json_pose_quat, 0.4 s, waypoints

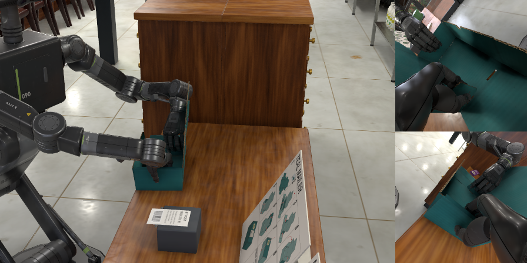R 514 84 48, -6 20 -98, -54 82 20, 4, tips 16 40 122, 19 59 124, 4 59 123, -13 60 121, -28 61 109. L 424 305 35, 8 1 -100, -27 96 -1, 0, tips 22 -37 124, 28 -51 126, 5 -45 120, -12 -45 120, -26 -50 110. Base. Camera 1431 -1106 929, -48 76 -43, 84 53 0
{"right": {"position": [0.514, 0.084, 0.048], "rotation": [0.002, -0.282, 0.954, 0.104], "gripper": 0.004, "thumb": [0.016, 0.040, 0.122], "index": [0.019, 0.059, 0.124], "middle": [0.004, 0.059, 0.123], "ring": [-0.013, 0.060, 0.121], "little": [-0.028, 0.061, 0.109]}, "left": {"position": [0.424, 0.305, 0.035], "rotation": [0.040, -0.138, 0.990, 0.001], "gripper": 0.000, "thumb": [0.022, -0.037, 0.124], "index": [0.028, -0.051, 0.126], "middle": [0.005, -0.045, 0.120], "ring": [-0.012, -0.045, 0.120], "little": [-0.026, -0.050, 0.110]}, "base": [0.000, 0.000, 0.000]}

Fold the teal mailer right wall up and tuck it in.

{"right": {"position": [0.513, 0.085, 0.042], "rotation": [0.013, -0.281, 0.959, 0.037], "gripper": 0.000, "thumb": [0.017, 0.063, 0.112], "index": [0.020, 0.042, 0.118], "middle": [0.004, 0.052, 0.120], "ring": [-0.012, 0.056, 0.119], "little": [-0.028, 0.060, 0.109]}, "left": {"position": [0.423, 0.303, 0.032], "rotation": [0.037, -0.136, 0.990, -0.001], "thumb": [0.016, -0.071, 0.106], "index": [0.019, -0.032, 0.117], "middle": [0.005, -0.040, 0.116], "little": [-0.027, -0.049, 0.109]}}
